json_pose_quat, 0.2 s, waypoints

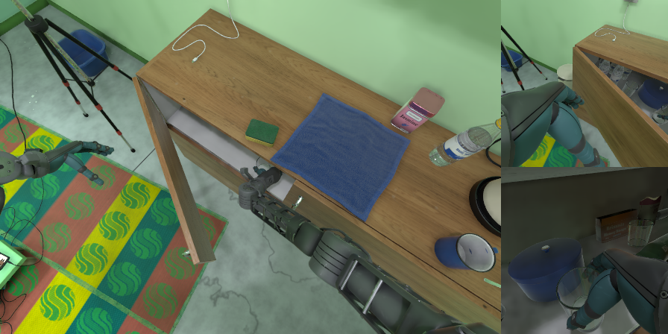R 562 -96 66, 66 10 -75, 16 -99 1, 70, tips 15 1 126, 22 86 126, 4 86 125, -12 81 122. L 497 408 338, -17 -58 -80, -97 -6 25, 96, tips 15 12 123, 21 -106 124, 4 -106 125, -13 -107 122. Base. Camera 216 -4 963, 36 -3 -93, -7 -100 0
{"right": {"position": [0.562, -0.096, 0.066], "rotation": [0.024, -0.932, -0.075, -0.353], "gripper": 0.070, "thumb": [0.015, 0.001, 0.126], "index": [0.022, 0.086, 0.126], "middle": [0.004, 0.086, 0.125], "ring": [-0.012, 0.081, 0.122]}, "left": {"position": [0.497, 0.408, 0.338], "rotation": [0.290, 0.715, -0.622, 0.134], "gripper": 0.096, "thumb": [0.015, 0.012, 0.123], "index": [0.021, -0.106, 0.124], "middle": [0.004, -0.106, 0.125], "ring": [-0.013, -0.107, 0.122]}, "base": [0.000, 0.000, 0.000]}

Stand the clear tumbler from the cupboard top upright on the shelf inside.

{"right": {"position": [0.560, -0.098, 0.060], "rotation": [0.028, -0.933, -0.074, -0.350], "gripper": 0.055, "thumb": [0.015, 0.026, 0.127], "index": [0.020, 0.066, 0.124], "middle": [0.004, 0.075, 0.124], "ring": [-0.012, 0.078, 0.122]}}
